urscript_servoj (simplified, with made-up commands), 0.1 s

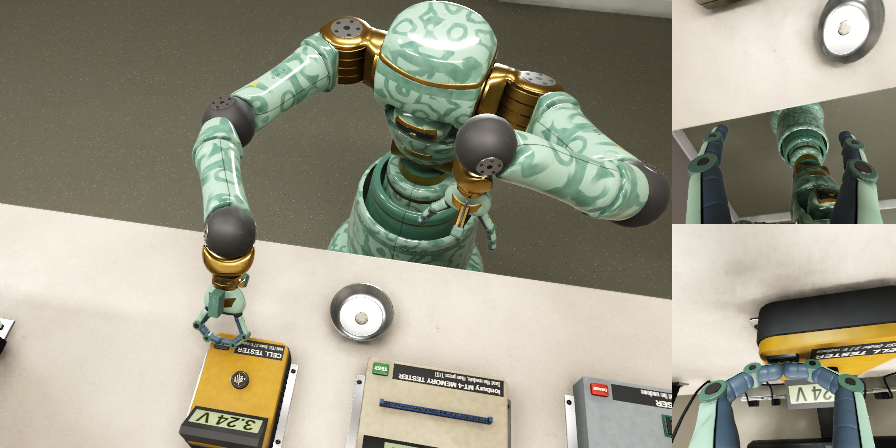R joints 104 25 -77 66 68 -70 -59, 642 -102 841, 59 12 -80, -19 98 1, 0, tips 0 -6 82, 0 4 82. L joints 124 42 -74 100 -67 116 -24, 395 140 949, 0 0 -100, 0 -100 0, 83, tips 0 50 96, 0 -49 97. Torso joints 158. Camera 845 166 1576, -51 -24 -82, -42 91 0
right: servoj([1.8121, 0.4424, -1.3442, 1.1451, 1.1788, -1.2135, -1.0381])
right: rq_move(255)
right: set_thumb([0.000, -0.006, 0.082])
right: set_index([0.000, 0.004, 0.082])
left: servoj([2.1606, 0.7346, -1.2854, 1.7505, -1.1766, 2.0225, -0.4230])
left: rq_move(0)
left: set_thumb([0.000, 0.050, 0.096])
left: set_index([0.000, -0.049, 0.097])
set_torso([0.158])

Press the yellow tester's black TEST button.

right: servoj([1.8315, 0.4378, -1.3338, 1.1393, 1.1869, -1.2344, -1.0451])
right: set_thumb([0.000, -0.006, 0.083])
left: servoj([2.1626, 0.7357, -1.2840, 1.7534, -1.1744, 2.0232, -0.4203])
